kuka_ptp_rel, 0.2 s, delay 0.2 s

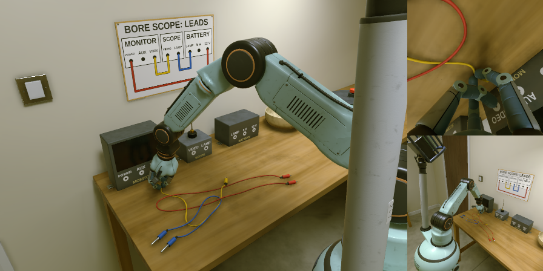R joints -20 46 85 -9 26 14, 584 216 15, 26 7 -96, 94 21 27, 13, tips 0 28 102, 9 2 144, -6 -1 143. Torso joints 271. Base. Camera -180 545 629, 74 -50 -45, -57 -82 -3

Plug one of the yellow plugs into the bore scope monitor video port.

GRIP(0.0)
SET_thumb({thumb_x 0.0, thumb_y 0.1, thumb_z 1.4})
